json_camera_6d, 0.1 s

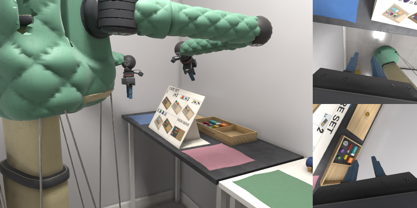R 219 -168 1671, 37 63 68, 15 -77 62, 38. L -166 -49 1734, 1 98 21, 35 20 -92, 36. Base. Camera 537, -1 -98 -21
{"right": {"position": [0.219, -0.168, 1.671], "rotation": [-0.916, 0.126, 0.381, 0.152, -0.768, 0.621], "gripper": 0.038}, "left": {"position": [-0.166, -0.049, 1.734], "rotation": [0.938, -0.083, 0.336, 0.346, 0.195, -0.918], "gripper": 0.036}, "base": [0.000, 0.000, 0.000]}

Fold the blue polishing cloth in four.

{"right": {"position": [0.215, -0.170, 1.675], "rotation": [-0.915, 0.116, 0.386, 0.166, -0.763, 0.624], "gripper": 0.038}, "left": {"position": [-0.152, -0.044, 1.782], "rotation": [0.846, -0.117, 0.521, 0.534, 0.179, -0.826], "gripper": 0.036}, "base": [0.000, 0.000, 0.000]}
